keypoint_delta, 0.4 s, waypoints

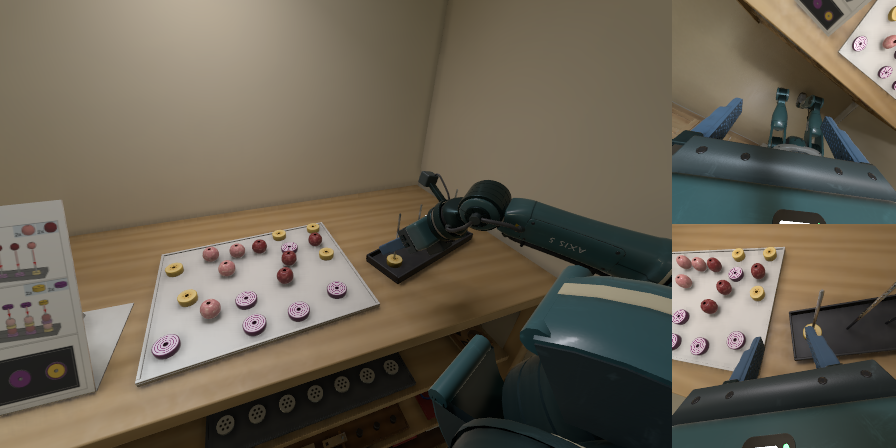R 128 341 491, -46 70 54, 76 0 66, 58. L -363 129 53, 0 100 0, 75 0 66, 110. Base. Head -41 31. Camera 452, 0 51 86, 100 0 0

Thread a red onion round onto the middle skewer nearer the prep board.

R400457462496500491491501497 L500500500 E500500
